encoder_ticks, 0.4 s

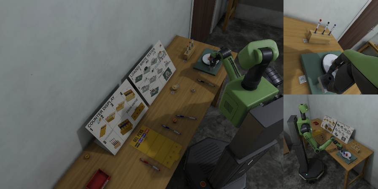R joints 19 12 113 -97 19, 539 -241 97, 0 1 -100, 94 -33 0, 10, tips 8 30 125, 20 65 126, 6 45 69, -10 42 62. Torso joints 689. Base. Camera -311 624 1294, 58 -17 -80, -42 -90 -11
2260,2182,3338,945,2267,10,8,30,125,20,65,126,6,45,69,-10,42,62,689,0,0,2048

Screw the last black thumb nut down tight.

2260,2181,3338,944,2267,12,14,27,125,15,68,125,6,45,68,-10,42,62,689,0,0,2048
